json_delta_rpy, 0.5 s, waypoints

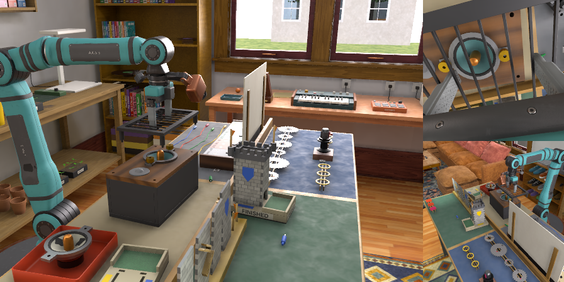R 477 -82 249, 0 1 -100, 30 95 1, 98. Base. Camera 697 -1325 604, -4 95 -32, 100 5 0

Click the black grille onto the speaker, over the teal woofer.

{"arm": {"position": {"x": -8.9, "y": -82.6, "z": -43.5}, "rotation": {"roll": -0.3, "pitch": 0.3, "yaw": -1.5}, "grip": 0.77}, "base": {"forward": 0.1, "left": -0.2, "turn_left": 0.0}}
